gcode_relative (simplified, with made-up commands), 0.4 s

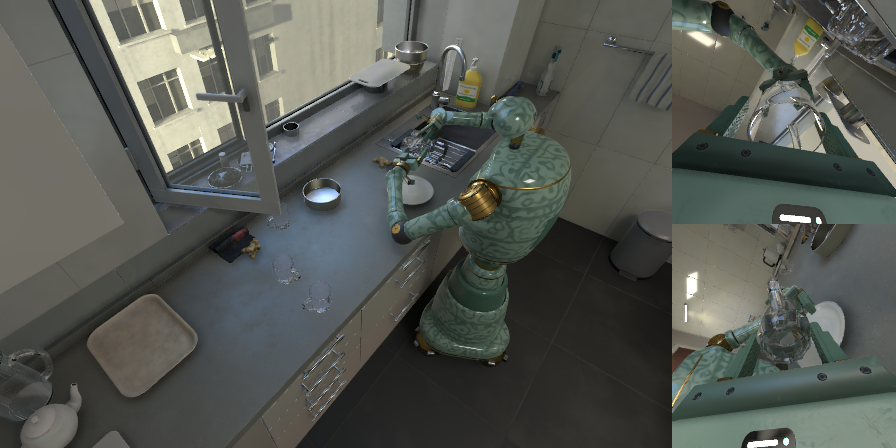R 493 -126 175, -10 98 -17, 64 -7 -76, 69. L 482 -78 163, 10 -98 17, 94 4 -34, 92. Base. Camera -216 1241 1137, 48 -52 -71, -75 -66 -3

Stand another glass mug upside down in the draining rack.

T1 G91 G1 X-0.4 Y-5.6 Z1.2 A0.0 B0.0 C0.0 S59.1
T2 G91 G1 X-0.6 Y5.2 Z-0.6 A0.0 B0.0 C0.0 S110.0
